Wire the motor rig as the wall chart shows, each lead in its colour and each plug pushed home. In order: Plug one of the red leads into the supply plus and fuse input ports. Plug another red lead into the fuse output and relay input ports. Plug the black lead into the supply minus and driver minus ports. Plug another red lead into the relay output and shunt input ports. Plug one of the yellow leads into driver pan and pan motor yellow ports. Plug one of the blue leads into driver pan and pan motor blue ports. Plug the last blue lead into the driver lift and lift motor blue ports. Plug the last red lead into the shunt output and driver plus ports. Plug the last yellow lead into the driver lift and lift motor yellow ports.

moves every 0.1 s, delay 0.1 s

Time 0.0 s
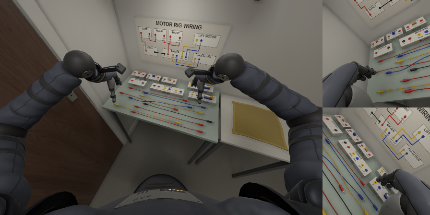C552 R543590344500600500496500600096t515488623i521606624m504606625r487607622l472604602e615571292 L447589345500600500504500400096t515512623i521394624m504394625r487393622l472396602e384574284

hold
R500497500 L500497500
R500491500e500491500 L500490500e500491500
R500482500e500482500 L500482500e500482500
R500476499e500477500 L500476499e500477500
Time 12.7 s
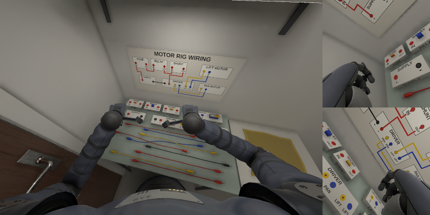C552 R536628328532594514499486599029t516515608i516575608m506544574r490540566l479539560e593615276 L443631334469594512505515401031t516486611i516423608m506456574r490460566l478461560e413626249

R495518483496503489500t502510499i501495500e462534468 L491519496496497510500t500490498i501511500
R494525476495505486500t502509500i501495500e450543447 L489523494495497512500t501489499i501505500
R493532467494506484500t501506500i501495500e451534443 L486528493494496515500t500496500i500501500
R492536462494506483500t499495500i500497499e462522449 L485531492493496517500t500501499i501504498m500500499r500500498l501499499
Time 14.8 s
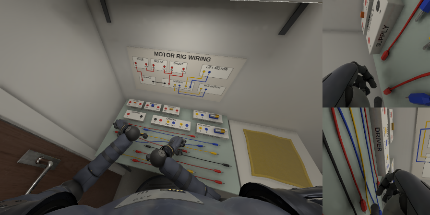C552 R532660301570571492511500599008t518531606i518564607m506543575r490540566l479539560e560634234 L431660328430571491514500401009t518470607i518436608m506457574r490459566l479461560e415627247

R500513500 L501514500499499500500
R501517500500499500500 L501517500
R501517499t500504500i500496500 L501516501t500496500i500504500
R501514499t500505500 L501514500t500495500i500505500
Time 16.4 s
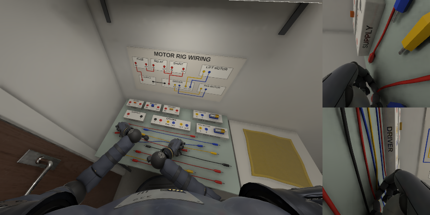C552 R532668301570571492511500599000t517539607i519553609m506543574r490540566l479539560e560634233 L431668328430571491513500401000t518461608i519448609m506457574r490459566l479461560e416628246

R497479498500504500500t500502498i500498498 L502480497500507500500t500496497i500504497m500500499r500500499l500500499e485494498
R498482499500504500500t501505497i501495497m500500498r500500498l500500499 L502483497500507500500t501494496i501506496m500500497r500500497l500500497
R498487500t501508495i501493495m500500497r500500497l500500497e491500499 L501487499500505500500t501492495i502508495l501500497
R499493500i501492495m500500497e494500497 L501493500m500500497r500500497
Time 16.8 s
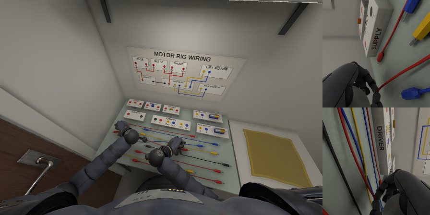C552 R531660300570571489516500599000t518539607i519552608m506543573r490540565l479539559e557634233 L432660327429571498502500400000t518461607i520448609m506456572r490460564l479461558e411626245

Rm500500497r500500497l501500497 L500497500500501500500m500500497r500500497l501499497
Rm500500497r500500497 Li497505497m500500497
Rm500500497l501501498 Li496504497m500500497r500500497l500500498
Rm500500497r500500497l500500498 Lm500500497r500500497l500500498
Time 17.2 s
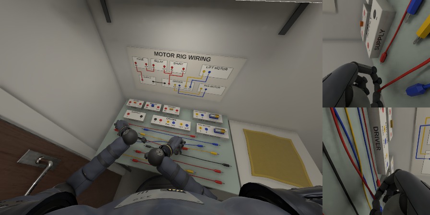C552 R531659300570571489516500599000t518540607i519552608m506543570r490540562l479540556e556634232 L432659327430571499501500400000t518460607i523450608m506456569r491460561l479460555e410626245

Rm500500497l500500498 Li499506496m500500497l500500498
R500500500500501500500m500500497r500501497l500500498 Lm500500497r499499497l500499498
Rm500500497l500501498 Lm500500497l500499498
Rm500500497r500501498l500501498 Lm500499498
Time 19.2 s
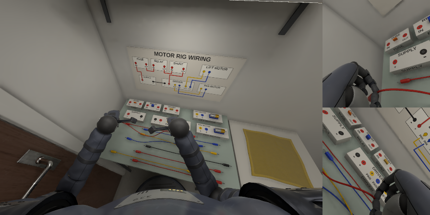C552 R511637319502600491491509599000t518540607i519552608m507545562r490543556l478542551e553633250 L437637331487599507526510404000t515460607i519449608m506455562r490457556l478458551e412627241

R456495523499497515500e506492539 L504487503504496485500
R454496524499497514500e506490539 L505487503504495485500
R454496524500497514500e506487538 L505487503504495485500
R455496524500497514500e505485537 L505488503505495485500
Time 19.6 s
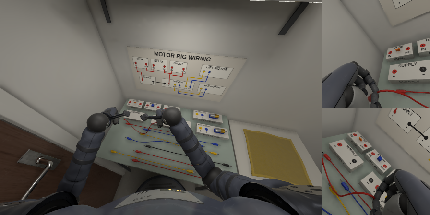C552 R491634329481598489484508598000t518540607i519552608m507545562r490543556l478542551e555628267 L440632332509599514535510407000t515459607i519449608m506455562r490457556l478458551e416628240

R455497524499497514500e504484536 L505489503505495485500
R454497524499496515500e502482535 L505491504504495485500
R454497524499496515500e500480534 L504492505504495485500
R455498524499497514500e491483526 L502493505505495485500e507503494
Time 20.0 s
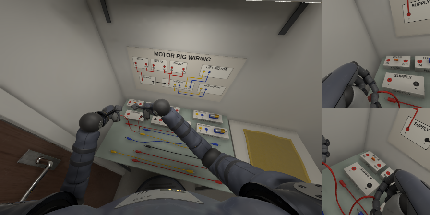C552 R468632340460591485476505597000t518540607i519552608m507545562r490543556l478542551e555620282 L443626335532592523545506411000t515459607i519449608m506455562r490457556l478458551e421630238

R457501525500498513500e481488516 L499496506505496486500e506502492
R459506526500498512500e481486516 L494501508504496486500
R463512527500498510500e488480522 L488506510503496487500
R469518528500498508500e492475526 L480514513503497491500
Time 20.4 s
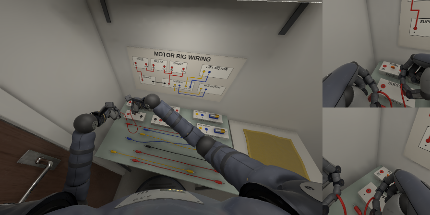C552 R452633350447583482472503596000t518540607i519552608m507545562r490543556l478542551e548613292 L442626338547583530551502414000t515459606i519449608m506455562r490457556l478458551e423631235

R475522527500499507500e490474524 L477519514502498494500
R481522524501500505500e489477520 L479520512501498496500
R486520518501500503500e488480515 L484517509501499498500
R491518511e489485510 L491515506
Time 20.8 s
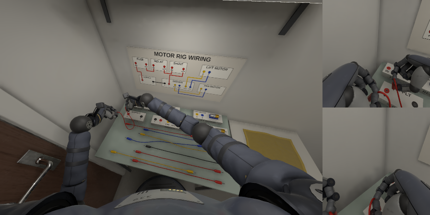C552 R441642361440578481470501595000t518540607i519552608m507545562r490543556l478542551e543602300 L433634344553578533553500415000t515459606i519449608m506455562r490457556l478458551e421630233

R496514507e492490506 L496511504
R499509503e496496502 L499506501
hold
hold
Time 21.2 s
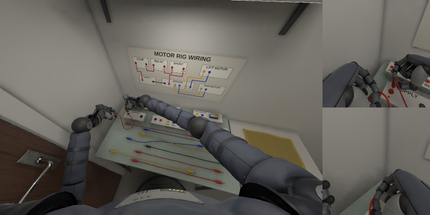C552 R439646363440578481470500595000t518540607i519552608m507545562r490543556l478542551e541600302 L431637345553578533553500415000t515459606i519449608m506455562r490457556l478458551e421630233

L500500500
hold
hold
hold
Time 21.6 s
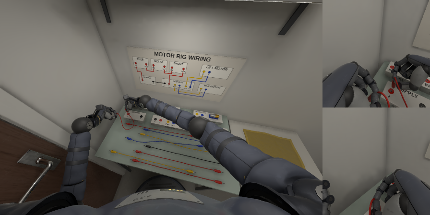C552 R439646363440578481470500596000t518540607i519552608m507545562r490543556l478542551e541600302 L431637345553578533553500415000t515459606i519449608m506455562r490457556l478458551e421630233

L501500501
hold
hold
hold
R498504498
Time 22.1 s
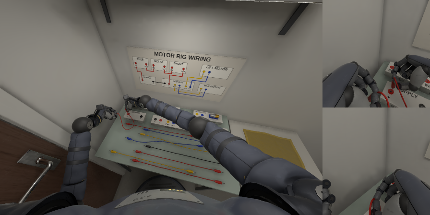C552 R439646363440578481470500596000t518540607i519552608m507545562r490543556l478542551e541600302 L432637345553578533553500415000t515459606i519449608m506455562r490457556l478458551e421630233

R497508497e497499501
R497508498e498496502
R499506502e498495503
R501505502500500501500e499497502
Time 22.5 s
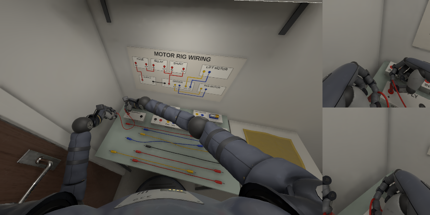C552 R438649362440578481470500596000t518540607i519552608m507545562r490543556l478542551e540599302 L432637345553578533553500415000t515459606i519449608m506455562r490457556l478458551e421630233

R501503501500500502500e502498502
R502502501501500502500e504498502
R502502500501500502500e504499502
R502502500500500502500e504499502 L500499500
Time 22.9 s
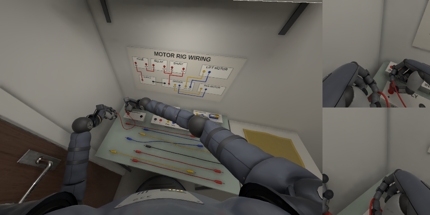C552 R439650363438576482470498595000t518540607i519552608m507545562r490543556l478542551e541598303 L432637345553578533553500415000t515459606i519449608m506455562r490457556l478458551e421630233

R501502499500500503500e504499502
R501502499e504499501
R501502499500500502500e503498502 L500500500
R502502500500500502500e503498502
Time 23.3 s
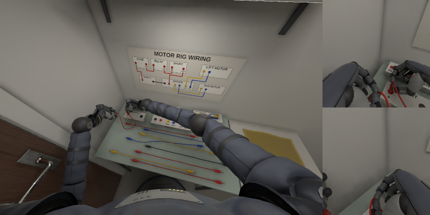C552 R439650362435574482470497595000t518540607i519552608m507545562r490543556l478542551e543597304 L431637345553578533553500415000t515459606i519449608m506455562r490457556l478458551e421630233

R502502500500500502500e503499501
Re502500501
R500502499500500501500
hold
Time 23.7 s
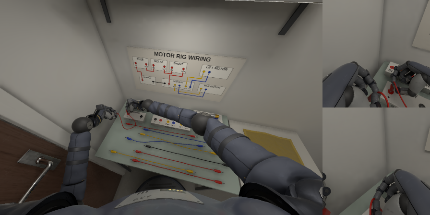C552 R440650362433573482471496596000t518540607i519552608m507545562r490543556l478542551e544597305 L431637345553578533553500415000t515459606i519449608m506455562r490457556l478458551e421630233

hold
hold
R500507500
R500512500
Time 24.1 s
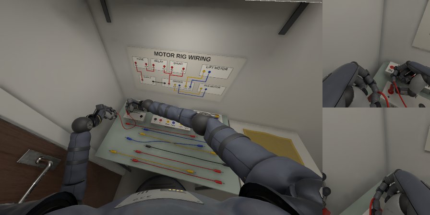C552 R439650363433572483471496596000t518540607i519552608m507545562r490543556l478542551e543597305 L431637345553578533553500415000t515459606i519449608m506455562r490457556l478458551e421630233

R500515499
R500516499
R501519499
R502521499
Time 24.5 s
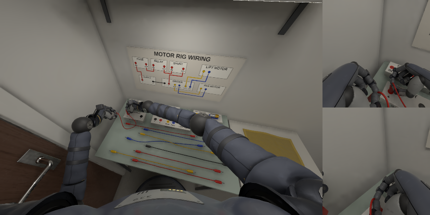C552 R439653363433572483471495595000t518540606i520552607m507545562r490543556l478542551e541598305 L431637345553578533553500415000t515459606i519449608m506455562r490457556l478458551e420631234

R501517500
Ri503485491
hold
hold
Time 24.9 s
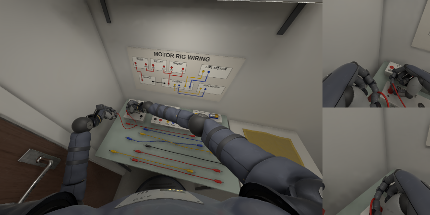C552 R439654364432571483471495595000t518539605i520551607m507545562r490543556l478542551e540597305 L431637345553578534553500415000t515459606i519449608m506455562r490457556l478458551e420631235

R501511499
R501505499
R501501499
R501498498i503486491
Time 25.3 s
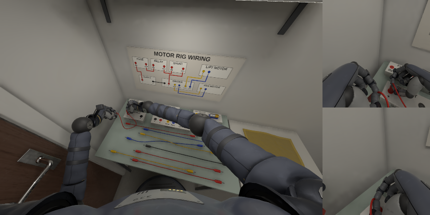C552 R439653363433572483471496596000t518539606i519551607m507545562r490543556l478542551e542597304 L432637345553578533553500415000t515459606i519449608m506455562r490457556l478458551e421631234

R500497498t501511493i502492494m500499503r500499502l501499501
R500498499t500500497i500503498r500499503l501497503
Rt500491501i499511500m500499510r500498508l501498507
Rt500490500i499512500m500499506r500499505
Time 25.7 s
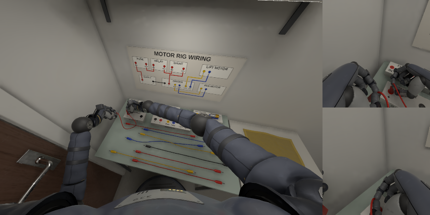C552 R440653362434573482471496596000t518539606i519554607m507544565r490542558l479540553e543598304 L432637345553578533553500415000t515459606i519449608m506455562r490457556l478458551e421630233

Rt500489501l500500504
Rt500496500i499503501m500500504r500500502l500500502
hold
Rt500501500i500499500r500500502
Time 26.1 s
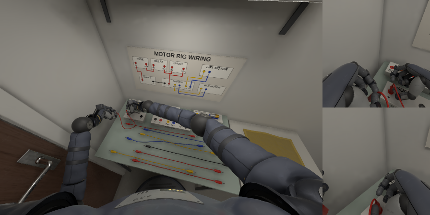C552 R440652362433572482471496596010t517529607i518564608m507543573r490541564l478539559e543598304 L431637345553578533553500415000t515459606i519449608m506455562r490457556l478458551e421630233

Rr500500502
hold
R501499500
R501499500500500499500
R504496500501500497500
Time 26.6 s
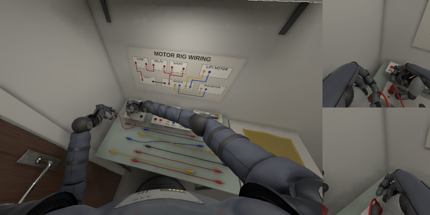C552 R440652362433573482471496596009t517530607i518564608m507544574r490541566l479539559e543598304 L432637345553578533553500415000t515459606i519449608m506455562r490457556l478458551e421630233

R506491501502500494500e508492506
R510486503502500492500e510486510
R511482503502500491500e511485511
R513476503502501492500e515486510
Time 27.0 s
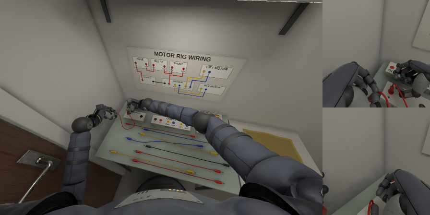C552 R443648363441579484470497595009t517530607i518564608m507544574r490541566l479539559e547593307 L432637345553578533553500415000t515459606i519449608m506455562r490457556l478458551e421631233

R515470503501502495500e519486510
R527470505499504499500
R538475506498507503500
R543487507497508504500
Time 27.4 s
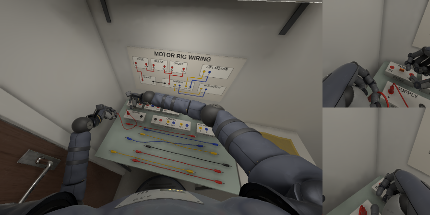C552 R453636365444582488475497597009t517530607i518564608m507544574r490541566l479539559e560590310 L432637345553578533553500415000t515459606i519449608m506455562r490457556l478458551e421630233

R542497506497508504500
R532501505498507504500
R521501504498504503500 L500500501
R510501502499502501500 L505498507
